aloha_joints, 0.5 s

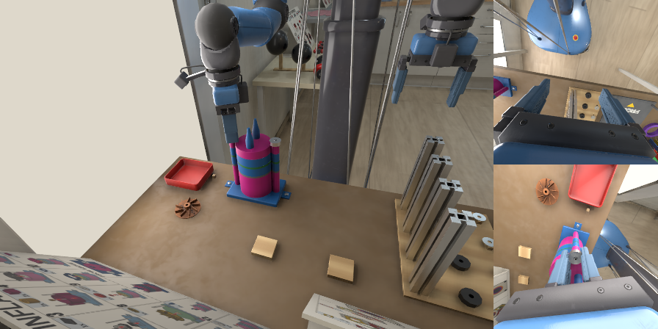R joints 1 -11 112 0 -101 -118, 368 -220 165, 0 0 -100, -89 -46 0, 23. L joints -19 -35 137 0 -102 19, 213 171 215, 0 0 -100, 0 100 0, 94. Torso joints 824. Base. Camera 830 22 462, -73 -33 -60, -36 93 -8
[-0.325, -0.614, 2.391, 0.000, -1.777, 0.325, 1.00, 0.013, -0.186, 1.947, 0.000, -1.763, -2.057, 0.25, 0.824, 0.000, 0.000, 0.000]

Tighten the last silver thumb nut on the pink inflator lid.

[-0.328, -0.616, 2.392, 0.000, -1.775, 0.328, 1.00, 0.017, -0.189, 1.955, 0.001, -1.767, -1.025, 0.21, 0.824, 0.000, 0.000, 0.000]
